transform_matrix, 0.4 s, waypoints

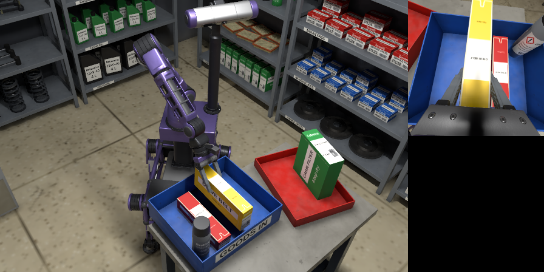R 470 201 141, 40 40 -82, 71 -71 1, 50. Camera 1466 238 1306, -74 -6 -67, -11 99 2
matrix: 0.580 0.708 0.403 0.470 0.586 -0.707 0.397 0.201 0.566 0.006 -0.825 0.141; gripper: 0.050

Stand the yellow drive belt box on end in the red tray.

matrix: 0.572 0.708 0.414 0.474 0.579 -0.706 0.407 0.206 0.581 0.007 -0.814 0.197; gripper: 0.039
